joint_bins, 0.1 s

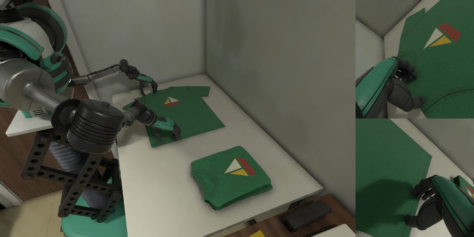R joints 72 48 -112 114 -164 60 -82, 418 -134 802, 0 1 -100, 100 0 0, 50, tips 15 14 124, 21 79 125, 4 80 125, -12 80 122, -28 82 109. L joints -11 18 3 113 16 -63 5, 420 285 804, 0 0 -100, -100 -1 0, 50, tips 15 -15 124, 21 -79 125, 4 -80 125, -12 -80 122, -27 -82 109. Torso joints 326. Base. Camera 305 -790 1419, 20 76 -62, 95 -31 -8

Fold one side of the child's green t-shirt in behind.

128 128 128 128 128 128 128 133 128 128 128 128 128 128 128 128 128 128 128 128 128 128 128 128 128 128 128 128 128 128 133 128 128 128 128 128 128 128 128 128 128 128 128 128 128 128 128 128 128 128
